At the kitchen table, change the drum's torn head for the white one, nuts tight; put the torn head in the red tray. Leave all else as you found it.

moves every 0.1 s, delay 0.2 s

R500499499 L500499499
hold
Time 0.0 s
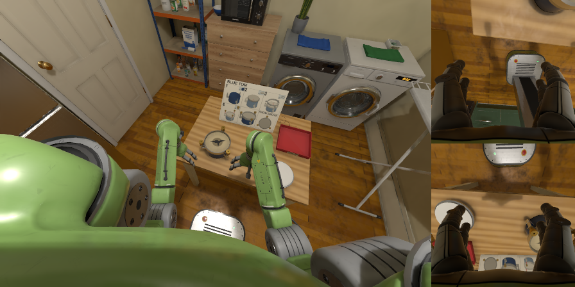C559 R538669316500600500403500526126t518426647i518574647m482574647r482426647e550622242 L454675334500600500596500473126t518574647i518426647m482426647r482574647e456628258

Re500499500 Le500506501
R500500499 L500500499
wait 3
B501501500
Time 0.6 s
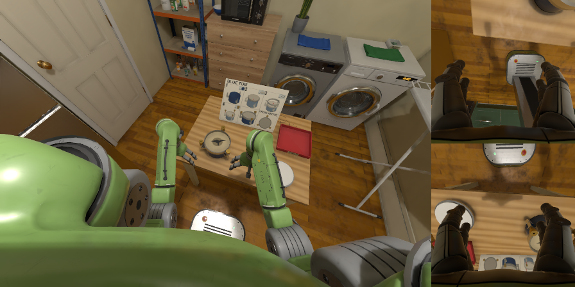C559 R538668316500600500403500526126t518426647i518574647m482574647r482426647e550621242 L454674334500600500596500474126t518574647i518426647m482426647r482574647e455628259

B506507497
B514518493
B523531489
B530540487
B535545484
B537547483
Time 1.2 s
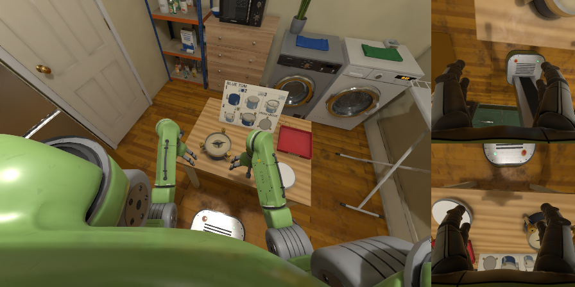C558 R536668317500600501403499526126t518426647i518574647m482574647r482426647e545621247 L453674335499600501596501474126t518574647i518426647m482426647r482574647e452629264

B535544484
B530538487
B522529490
B513517493
hold
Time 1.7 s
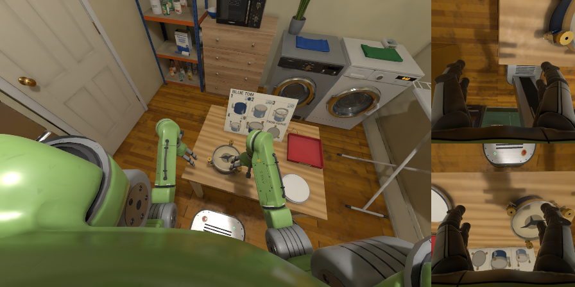C559 R539668315501600499403501526126t518426647i518574647m482574647r482426647e550621240 L455675333500600499596499473126t518574647i518426647m482426647r482574647e456628258

hold
hold
hold
hold
hold
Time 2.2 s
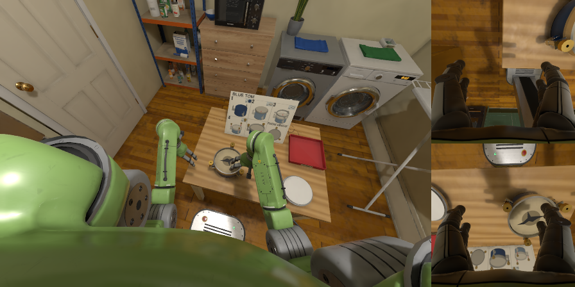C559 R538668316500600500403500526126t518426647i518574647m482574647r482426647e549621243 L454674334500600500596500473126t518574647i518426647m482426647r482574647e455628260

hold
hold
hold
R502500498500503500500t500502500i500499500m500499500r500501500 L502499498500506500500t500498500i500502500m500502500r500498500
R502501500500507500500t500507500i500493500m500493500r500507500 L502499501500514500500t500493500i500507500m500507500r500493500
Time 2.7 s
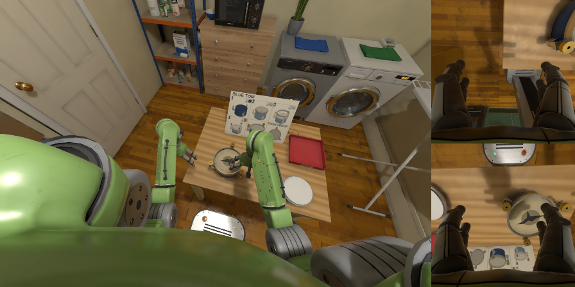C559 R538668316500600500403500526126t518426647i518574647m482574647r482426647e550621241 L454674333500600500596500473126t518574647i518426647m482426647r482574647e456628258

R501502502500512500500t500512500i500488500m500488500r500512500 L503500504500526500500t500488500i500512500m500512500r500488500
R501502503500516500500t500511500i500489500m500489500r500511500 L504500506500536500500t500489500i500511500m500511500r500489500
R503504503500522500500t500509499i500490499m500490499r500510499 L506500506500546500500t500491500i500511500m500511500r500489500
R504505503501527500500t500506500i500489500m500489500r500511500e500503502 L508500507500553500500t500494500i500511500m500511500r500489500e500510509
R504506502501532500500t500504500i500489500m500489500r500511500 L510500507500556500500t500496500i500511500m500511500r500489500
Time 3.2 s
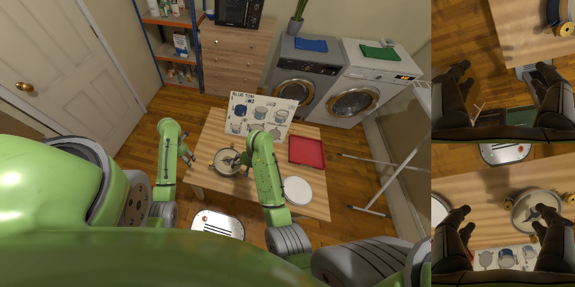C559 R539669317500600499411500545106t518439647i518561647m482561647r482439647e550623243 L456674336500600500576500435106t518561647i518439647m482439647r482561647e456630261

R504506502500535500500t500505500i500488500m500488500r500512500 L511499507500556500500t500495500i500511500m500511500r500489500
R504506502500536500500t500507500i500489500m500489500r500511500 L513499506500556500500t500493500i500511500m500511500r500489500
R503506502500536500500t500508500i500489500m500489500r500511500 L515500506500556500500t500492500i500511500m500511500r500489500
R502506501501534500500t500509500i500488500m500488500r500512500 L517500506500556500500t500491500i500512500m500512500r500488500
R501505501501530500500t500509500i500488500m500488500r500512500 L518500505500556500500t500491500i500512500m500512500r500488500
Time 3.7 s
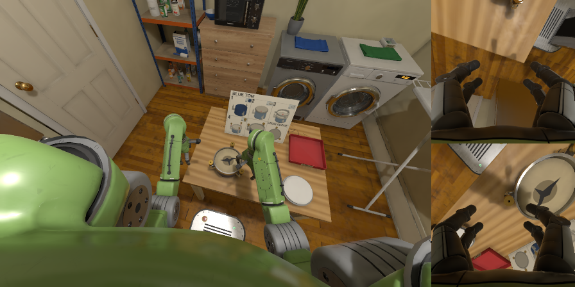C559 R540672319500600500453500588080t518448647i518544647m482544647r482456647e549626244 L462674340499600500483500401080t518552647i518455647m482455647r482545647e456633267

R501504501500524500500t500509500i500488500m500488500r500512500 L520500504500556500500t500491500i500512500m500512500r500488500e503500506
R501503500500519500500t500509500i500489500m500489500r500511500 L521500502500556499500t500492500i500511500m500511500r500489500e503497504
R500502500501514500500t500511500i500494500m500494500r500506500 L522500500500556499500t500489500i500506500m500506500r500494500
R500502499501509500500t500512500i500496500m500496500r500504500 L522500498500556500500t500488500i500504500m500504500r500496500
R500500499500504500500t500502499i500497499m500497499r500503499 L522499496500556500500t500495499
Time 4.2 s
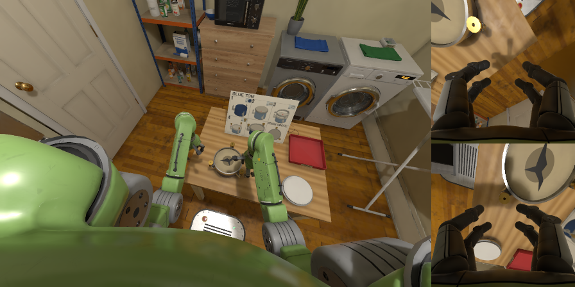C559 R541675320500600500499500600049t518463647i518528647m482528647r482472647e549629245 L472675342500600500407500464050t518538647i518472647m482472647r482528647e458634270

Rt500503499i500491498m500491498r500509498 L522500495500556500500t500497499i500508498m500508498r500492498e503500501
Rt500503500i500499500m500499500r500501500 L521500493500556500500t500497500i500501500m500501500r500499500e503499499
Ri500502501m500502501r500498501 L520500491500556500500t500497500i500504499m500504499r500496499e502499498
Rt500504501i500504501m500504501r500496501 L519500490500557500500t500491498i500509497m500509497r500491497e502500498
L518500489500557500500t500499500i500498500m500498500r500502500e502500497
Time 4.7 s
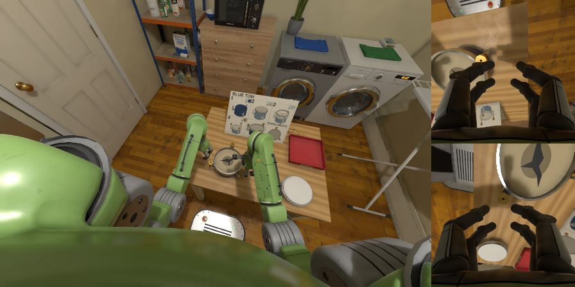C559 R541676320500600500504500600034t518472646i518522646m482522646r482478646e549630245 L483675340500600500421499562034t518528646i518477646m482477646r482523646e459635270

L516500488500556500500t500499500i500495501m500495501r500505501e501501496
L515500487500556500500t500502501e500501496
L512500488500556500500e500500496
L510500489500555500500e500500496
L508500490500550500500e499500496
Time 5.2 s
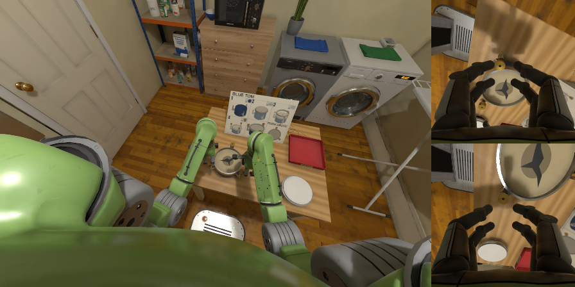C559 R541676320500600500504500600034t518475647i518525647m482525647r482475647e549630245 L492675334500600501514499599033t518525646i518476646m482476646r482524646e460636268

L506500491499543500500
L504499494499531500500
L502500496500520500500
L501500498500510500500
hold
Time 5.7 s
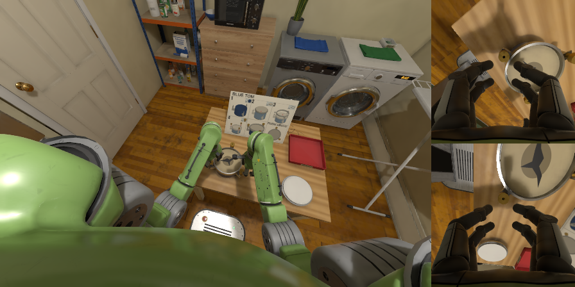C559 R541676320500600500504500600034t518475647i518525647m482525647r482475647e549630245 L496676330500600500578500562034t518525646i518475646m482475646r482525646e459636267

hold
hold
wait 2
L499499498
hold
hold
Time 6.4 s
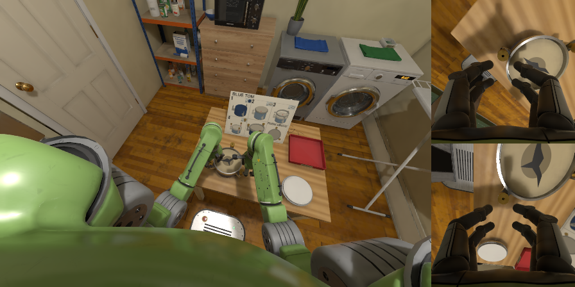C559 R541676320500600500504500600034t518475647i518525647m482525647r482475647e549630245 L496676330500600500582500558034t518525646i518475646m482475646r482525646e459636267

hold
R499510499 L500506499500504499500
R499520500 L499514499500508499500
R499525500500500501500 L498517499501509500500
R499524500 L498516499501507500500
R499519499 L499517499500504500500
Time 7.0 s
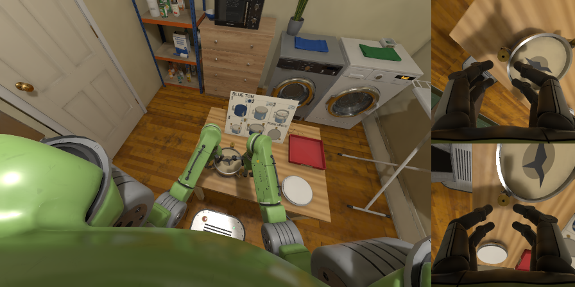C559 R541681320500600500504500600034t518475647i518525647m482525647r482475647e549632245 L496679330500600500586500552034t518525646i518475646m482475646r482525646e459639265

R499512498 L500516499500502500500
R500508498 L500513499
R500506499 L500510499501501499500
L500508499
L500506499
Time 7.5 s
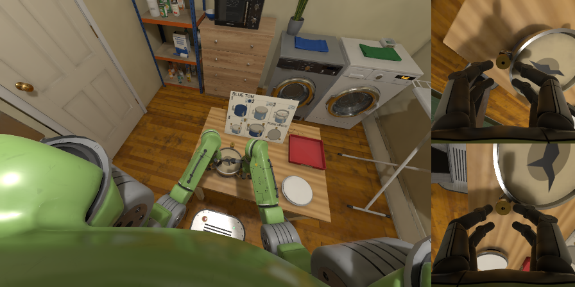C559 R540689320499600500504500600034t518475647i518525647m482525647r482475647e549635244 L495688330500600500589500547034t518525646i518475646m482475646r482525646e458641264

L500503499
R500500499
hold
hold
Rt500504500i500497500m500497500r500503500 L499500499500499500500t500498500i500502500m500502500r500498500
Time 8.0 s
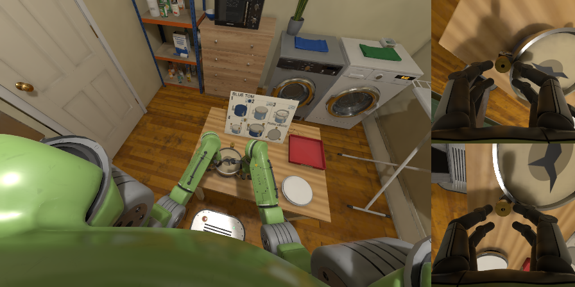C559 R540690320499600500504500600034t518475647i518525647m482525647r482475647e550635244 L495690330501600500589499546034t518525646i518475646m482475646r482525646e458641264

R500500500500499500500t500506500i500495500m500495500r500505500 Lt500496500i500504500m500505500r500496500
Rt500506500i500495500m500495500r500505500 L499499499500499500500t500496500i500505500r500496500
R500499499500499500500t500506500i500495500m500495500r500505500 L500499499t500496500i500504500m500505500r500496500
R500499499500499500500t500502500i500499500m500499500r500501500 L500499499500499500500t500496500i500505500m500505500r500496500
R500499500500496500500t500506497i500491497m500492497r500508497 L500500499500496500500t500501500i500500501r500496500
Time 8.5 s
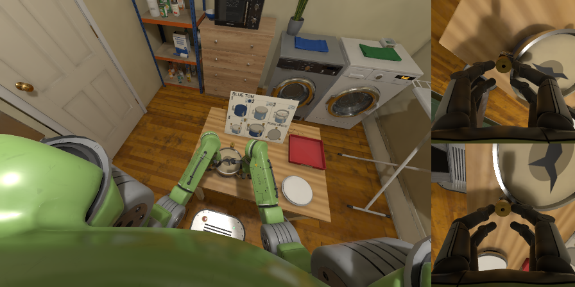C559 R541690320499600500503500600024t518481647i518521647m482520647r482480647e550635244 L495690330501600500588499547026t518522647i518479646m482480646r482521646e457641263

R500499502500485500500t500511495i500484493m500486494r500514494 L502500500500485500500t500498499i500504499m500503499r500497499
R499499504501472500500t500514493i500479491m500482492r500518492 L503500502500472500500t500492497i500511496m500509497r500491497
R498499506501459500500t500513495i500480492m500488495r500512495 L504499504500459500500t500486495i500518492m500515493r500485493
R496499506500449500500t500515495m500493498r500507498 L505499505500449500500t500486495i500519492m500515493r500484493
R495498506500445500500t500514495i500480492 L504499506500445500500t500486495i500519492m500511495
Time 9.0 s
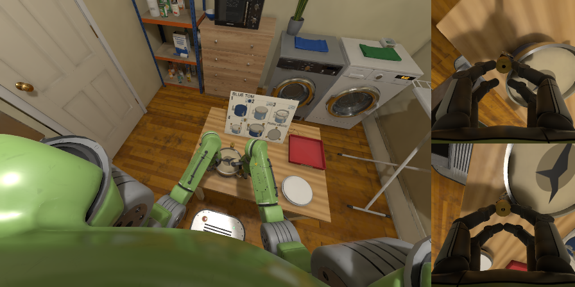C559 R540690322500600500465500594020t519482646i518519646m482506641r482494641e549634245 L496690331501600500564499577021t518519646i518482646m482490643r482511643e458640265

R493498505500444500500 L502498507501444500500i500519493m500507498r500493498
R492499504500444500500 L500498508501444500500
R491499502500444500500 L499499507500444500500
R491498500500444500500 L497499507500444500500
R491499498500444500500 L495499506500444500500
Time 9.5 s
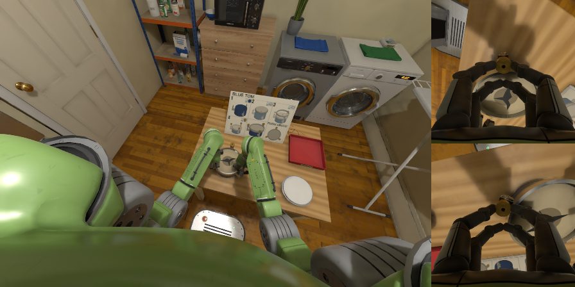C559 R537690325500600499402501519020t519482646i518519646m482506642r482494642e548631249 L497690335500600501468499595020t518519646i518482646m482494642r482506642e460638268

R492499496500444500500 L494499505501444500500e501498504
R492498495500444501500 L493499504501444500500e500500503
R493499493500444501500 L492498502500444500500
R495499492500445500500 L491499500500444500500
R496499491500445500500 L491499499500444500500
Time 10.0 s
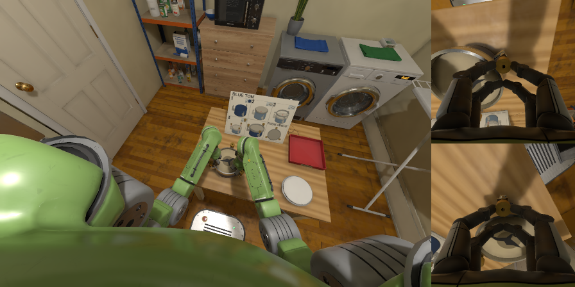C559 R533691323500600500433500426020t519482646i518519646m482506642r482494642e548629248 L494691338499600500402499521020t518518646i518482646m482494642r482506642e460637269

R498499490500444500500 L491499497500444500500
R500498490500444500500 L492499495500444501500
R502499490500444500500 L493499494500444501500
R504499491500444500500 L494499492500444500500
R505498491500444499500 L495499491501444500500
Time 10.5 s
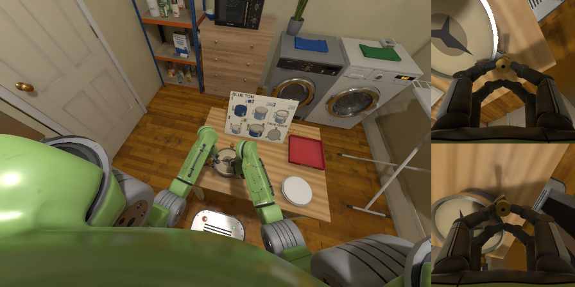C559 R532691319500600500529500404020t519482647i518519646m482506642r482494642e548626243 L490691337499600499431499427020t518518646i518482646m482494642r482506642e459634267

R507498493500445499500 L497499491500445500500
R508499494500444500500 L499499490500444500500
R509499496500444500500 L501499490500444500500e497497493
R509498498500444500500i501481493 L502499491500444500500
R509498500501444500500 L504499492500445500500
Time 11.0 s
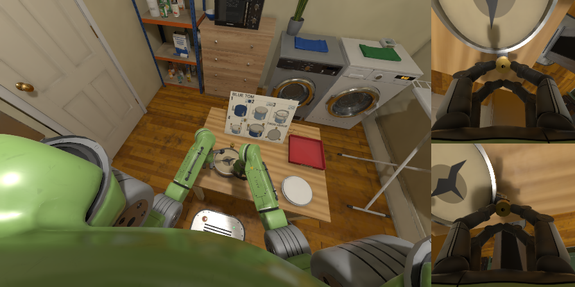C559 R535691316500600500597500475020t519482647i518518646m482506642r482494642e549623240 L489691332500600499527499404020t518518646i518481646m482494642r482506642e457631263

R509498501501446500500 L505499492500446500500
R507499502501453499500 L505499494500453500500
R505499502500463499500 L504499496500463500500
R503498501500479500500t500513495i501482493m500495498r500505498 L502499497500479500500
Ri501482493m500496498r500504498 L501499498500492500500
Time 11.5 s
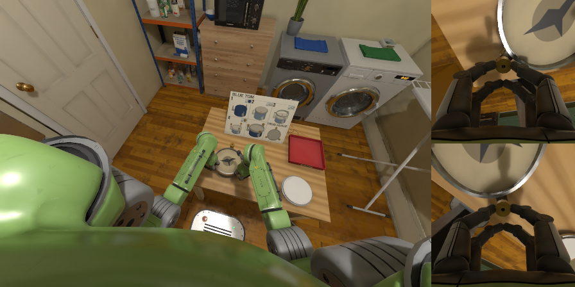C559 R539691317500600500580500560020t519482647i518519646m482506642r482494642e550620241 L491691330500600499592499460020t518518646i518482646m482494642r482506642e456628261

Ri501482493
Ri501483493
Rt500510497i501487496m500497499r500503499 Lt500490497i500515495m500505498r500495498
Rt500503499i500495499m500499500r500501500 L499499499501502500500t500497499i500505498m500502499r500498499
R499499499500503500500t500499500i500501500m500501500r500499500 L499499499501504500500t500501500i500499500m500499500r500501500
R499499499500507500500t500499500i500501500m500501500r500499500 L499499499500507500500t500501500m500499500r500501500
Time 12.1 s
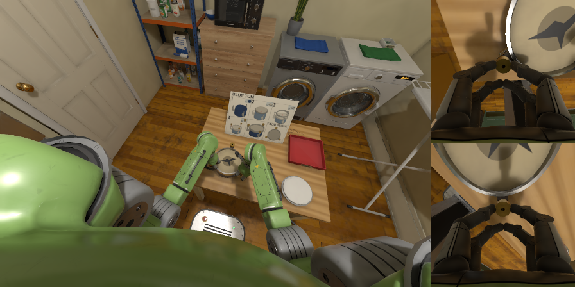C559 R539691317500600500576500565021t519482647i518519646m482506642r482494642e550620241 L492691329500600499594499467021t518519646i518482646m482494642r482507642e456627261

R498499498500513500500t500499500i500502500m500502500r500498500 L498500500500513500500t500501500i500498500m500498500r500502500
R496499497501524500500t500498500i500502500m500503500r500497500 L496500501500524500500t500502500i500498500m500498500r500502500
R494500497501536500500t500495499i500505499m500509501r500491501e500499498 L495499502500536500500t500506500i500495500m500492501r500508501
R493500497500547500500t500494499i500505500m500512503r500488503e500496499 L495499504500548500500t500506500m500487503r500512503e501509503
R492500498500555500500t500497500i500504500m500512503r500488503e499504501 L495499506501556500500t500504500i500497500m500487503r500512503e501507502
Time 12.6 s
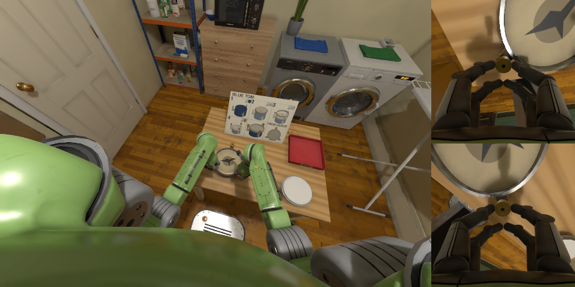C559 R538690317500600501591499541027t519478647i518522647m482509643r482491643e550621240 L490691330500600500581500442027t518522647i518479647m482492643r482509643e456628261

R491500499500559500500i500501500m500509502r500491502 L496499508501560500500t500499500m500490503r500509503
R491499502500559501500m500506501r500494501 L498499509500560501500m500494501r500506501
R492499504500558501500 L501499509500560501500
R493500505500559500500m500502501r500498501 L502499508500560500500m500498500r500502500
R495499506500559500500 L504499507500560500500
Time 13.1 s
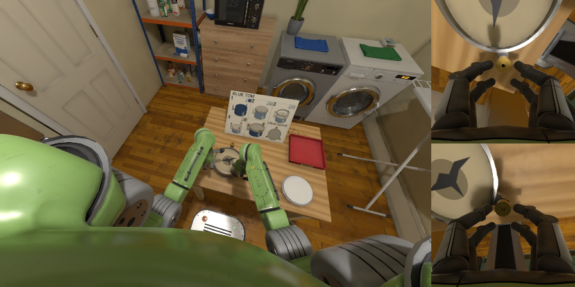C559 R534689317500600501583500444035t519475647i518525646m482524646r482476646e549623242 L489689334500600500491500400034t518525647i518475647m482477646r482523646e458630265

R497499507500559500500 L506500505500560500500
R498499508500559500500 L507499504501561500500
R500500508500558500500 L508499503501560500500
R503499508501559500500 L509499501500560501500
R504499507501559500500 L509499499500560501500
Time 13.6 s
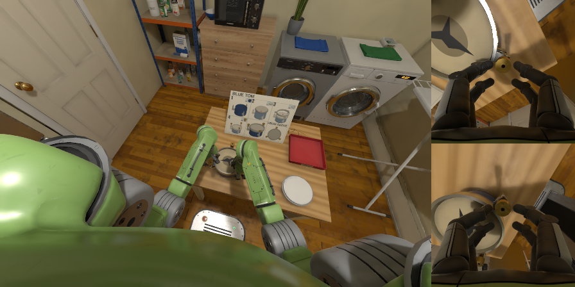C559 R532689321501600500490500401034t519475647i518525646m482525647r482475647e548626246 L491689338500600501407500464034t518525647i518475647m482476646r482524646e459633268

R505500506500559501500 L509499497500560500500
R507500505500558501500e501501505 L508500495500560500500
R508499503500559500500 L507500493500561500500
R509499501500559500500 L505500491500560500500
R509499499500559500500 L504499491500560500500
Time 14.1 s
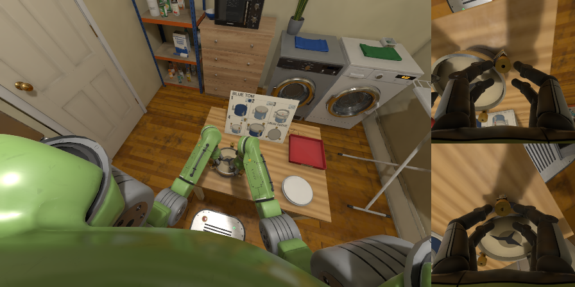C559 R534689325500600500407500462034t519475647i518525646m482525647r482475647e548629249 L496689337500600501426500567034t518525647i518475647m482476646r482524646e460635268

R508499497501558500500 L502499491500560500500
R508500495500558500500 L500499490500560501500
R507500494500558500500 L498500490501560501500
R506500493500559500500 L496500491500560500500
R504499492500559500500 L495500492500558500500
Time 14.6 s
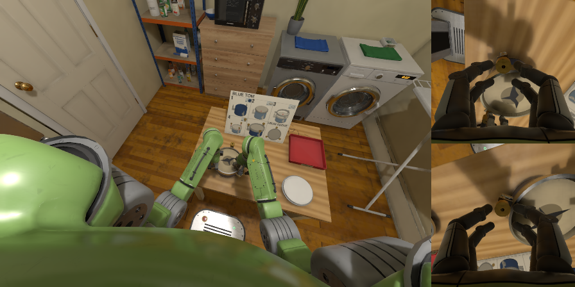C559 R539689324500600500423500564034t519475647i518525646m482525647r482475647e549632247 L497689332500600501527499596034t518525647i518475647m482476646r482524646e459637265

R502499491500559500500 L495499494500549500500
R501500491500557500500e501502491 L495499496500538500500
R499500491500548500500 L497499498500521500500
R498500493500537500500 L499500498500507500500
R499500496500521500500
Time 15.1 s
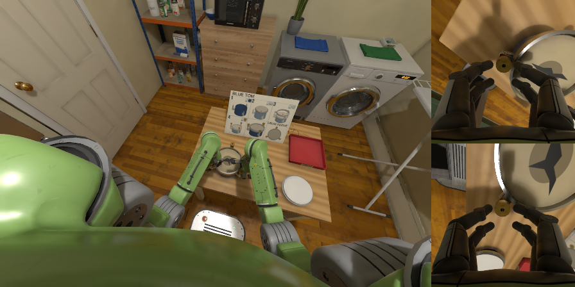C559 R540689320500600500518500598034t519475647i518525646m482525647r482475647e550635243 L495689329501600500591499541034t518525647i518475647m482476646r482524646e457639263

hold
hold
hold
Rt500506500i500495500m500495500r500505500 L500500500t500495500i500505500m500504501r500496501
hold
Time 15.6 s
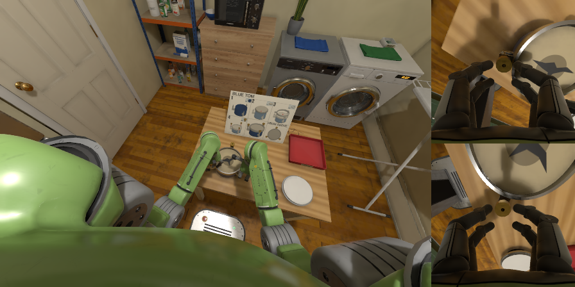C559 R540689319500600500543500590034t519475647i518525646m482525647r482475647e550636243 L495689329501600500592499538034t518525647i518475647m482476646r482524646e457639263

R500499499500499500500t500506500m500495500r500505500 L500499500500499500500t500495500i500506500m500505500r500495500
Rt500501499i500495500m500495500r500505500 Lt500495500i500506500m500506500r500494500
R500499499501499500500t500502499i500499500m500499500r500501500 L500500499500499500500t500497499i500505498m500505498r500495498
R500500500501496500500t500507498i500492498m500493498r500507498 L500500499500496500500t500492497i500512496m500511496r500489496
R501500501500485500500t500512496i500486495m500488495r500512495 L502500500500485500500t500487495i500519492m500517493r500484493
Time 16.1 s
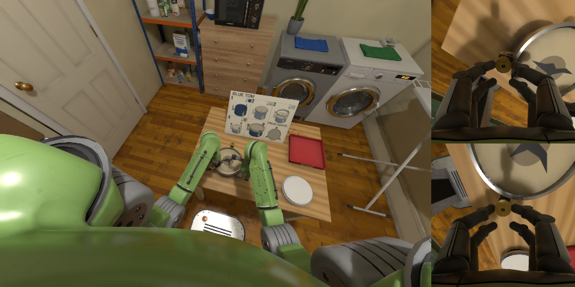C559 R540689319500600500542499591025t519479647i518521647m482518647r482482647e550636242 L495689330501600500592499540023t518519647i518480647m482482647r482517647e457639263

R501499503500472500500t500514495i500482493m500484493r500516493 L504499502501472500500t500486494i500519492m500515493r500485493
R501499506500459500500t499514495i500482493 L505499504501458500500t500485495i500520492m500511496r500489496
R500499508500449500500i500481492m500493497r500507497 L505499505500449500500
R498499508500445500500 L504499506500445500500t500485495
R497499508501444500500t500514495 L502499507500444500500i500521492
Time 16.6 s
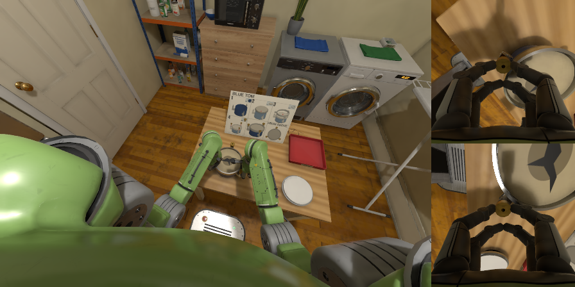C559 R540689321500600500485500599022t519481646i518519646m482506641r482494641e549634245 L497689331500600501555499584020t518518647i518482646m482494642r482506642e458638265

R495498507501444500500i500482493 L501499508500443500500t500486494i500520492m500507497r500494497
R494499505501444500500 L499499508501443500500t501487495i500518493m500505498r500495498
R492499504501444500500 L497499507501444500500t501489496i500517494m500504499r500497499
R492499503500444500500 L496499506501444499500i500516494m500503499
R491499501500445500500e498491503 L494499505500444499500t500490496i500515495m500503499r500498499e500498501
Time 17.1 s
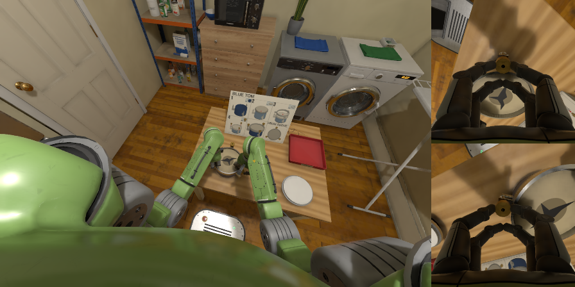C559 R538689325500600501408500538021t519481647i518519646m482506642r482494642e549632248 L497689336499600501456499590020t518518647i518481646m482494643r482506643e460634268

R491498499501445500500e499491500 L493499504500443500500m500502499e500501502
R491499496501444500500 L492499503500443500500t500490496i500514495m500501499r500499499
R492499495500444500500 L492499501500444500500t500491497
R493499493500444500500 L491499499500444500500
R494499492500445500500 L491499498500444500500t500489496i500516494m500504499r500496499
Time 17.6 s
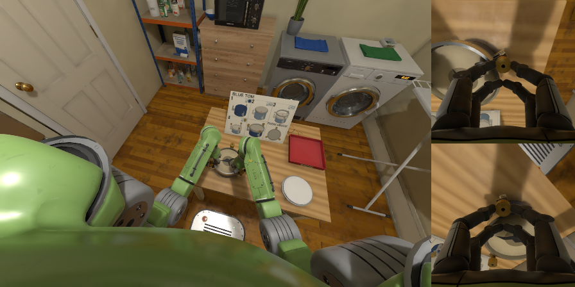C559 R533690324500600500419500441021t519482647i518519646m482506642r482494642e548629248 L493690338499600500400499508021t518518647i518481647m482493643r482507643e460634269

R496499491500445500500 L492500496501444500500t500488495i500517493m500505498r500495498
R497499491500444500500 L493499495501443500500
R499499490500444500500 L494499493500443500500i500516494m500503498r500496498
R501499490500444500500 L495499492500444500500
R503499491500445500500 L497499491500444500500i500517494m500504498
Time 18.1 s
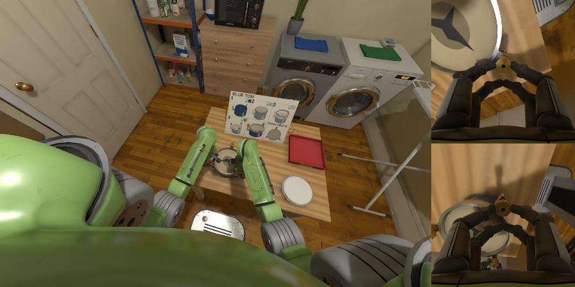C559 R532690320500600500509500400021t519482647i518519646m482506642r482494642e548626245 L490690336499600500442499418020t518518646i518482646m482494643r482506643e458630266

R505499492500445500500 L498499491501444500500t501487495i500518493m500506498r500495498
R506499493501444500500 L500500491501444500500i500519493m500507497r500494497
R507499494501444499500 L502500491500444499500t500486495
R508499496500444499500 L504499492500443499500m500506497
R508498498500446500500 L505499493500445500500t500487495i500518493m500505498r500495498
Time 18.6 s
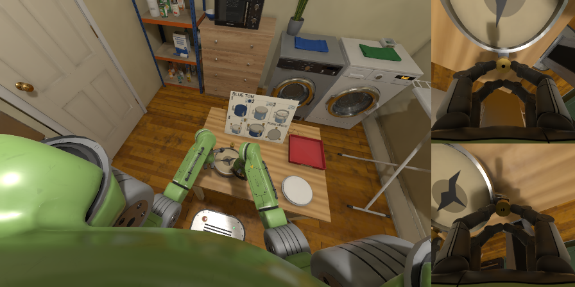C559 R534690317500600500590500456021t519482647i518519646m482506642r482494642e549623241 L489690332500600500540500408020t519518647i518482646m482494643r482506642e457626262

R507498499500453500500 L505500494500453500500
R506499500501463500500 L504500496501463500500t500488495i500517494m500504498r500496498
R503499500501479499500 L502499497501479500500
L501499498500492500500i500516494
R500499499500499500500t500512495i500485494m500498499r500502499 L500500499t500487495i500517494
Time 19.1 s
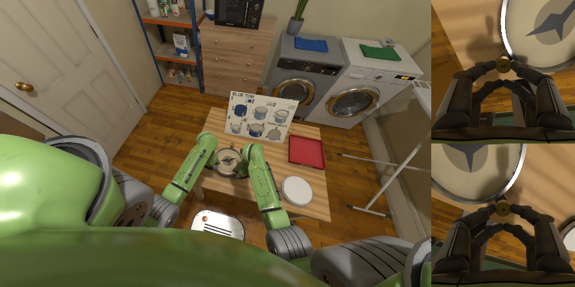C559 R537690316500600500596500528021t519482647i518519646m482506642r482494642e550621240 L491690330500600500592500460020t518518647i518482647m482494643r482506642e456623261

Rt500507497i500491497m500503502r500497502
Rt500506498i500493498m500505503r500495503 Lt501486495i499519493m500506498r500494498
Rt500505498i500494498m500503501r500497501 Lt500490496i500514495m500504498r500495498
R500499499500502500500t500502499i500498499m500499499r500501499 L499499499500502500500t500497499i500505499m500502500r500498500
R500499499500503500500t499500500i500500499m500497498r500503498 L499499499500503500500t500501500i500499500m500499500r500501500
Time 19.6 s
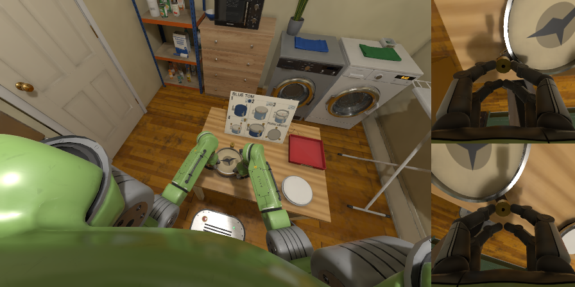C559 R537690316500600500596500529022t519481647i518520646m482510644r482490644e550621240 L491690330500600500592500462020t518518646i518482647m482494643r482506643e456623261

R499499499500507500500t500499500i500501500m500499499r500501499 L499500500500507500500t500501500i500499500m500499500r500502500
R498499499500513500500t500499500i500502500m500501500r500499500 L498500500500513500500t500501500i500498500m500498500r500502500
R496499499500525500500t500498500i500502500m500503500r500497500 L497499501500524500500t500502500i500498500m500497500r500503500
R494499499500536500500t500495499i500505500m500508501r500492501 L496499503500536500500t500505500i500494500m500491501r500508501
R492500500500547500500m500512503r500488503e499499502 L495499505501547500500t500506499i500494499m500487502r500512502e501510502
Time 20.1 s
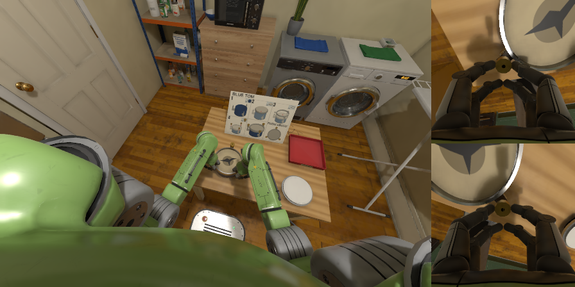C559 R536689316500600500600500507027t519478647i518522646m482509642r482491642e550622241 L491690330500600500582500443026t518521647i518479647m482492643r482509643e456624261

R492500501500555500500t500498500i500502501m500512504r500488504e499499503 L495500506501553500500t500503500i500496500m500488503r500512503e500507500
R493499503500558500500m500509503r500491503e499500502 L497500507500556500500i500499500m500491502r500509502e502508505
R493499505500559500500 L498499507500558500500t500499500i500501500
R494500506500559500500m500503501r500497501 L500499508500558500500m500497501r500503501
R496499508500559500500 L502499508500557500500r500502501
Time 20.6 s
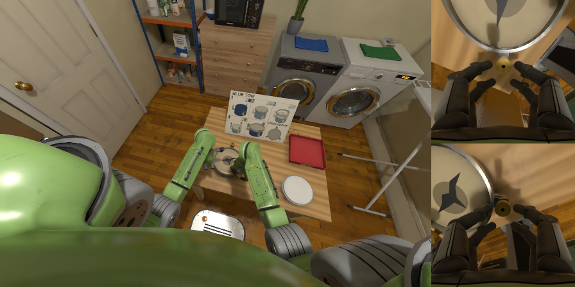C559 R533688318500600500562500421034t519475647i518525647m482523646r482477646e549621243 L489688334501600500500500400035t518526647i518474647m482477646r482523646e457626263

R499500508500559500500 L504500507500557501500
R501500508500559500500m500501500r500499500 L505499505501557501500m500499500
R502499508500559500500 L507499504501557500500
R504499507500559500500 L508499503500557500500
R506499506500559500500 L508499501500558500500
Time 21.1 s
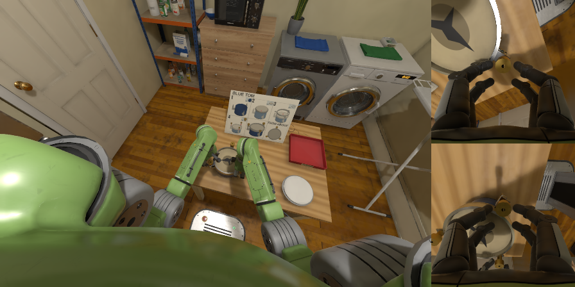C559 R532688322500600500459500409034t519475647i518525647m482525647r482475647e548625247 L491688337500600500413500450034t518525646i518475647m482475647r482524647e459629267

R507500504500558500500 L508500499500557500500
R508499503500559500500 L508500498500557500500
R508499501500559500500 L508499496500557500500
R509500499500559500500 L508499494501557500500
R509500497500559500500 L506499492501557500500
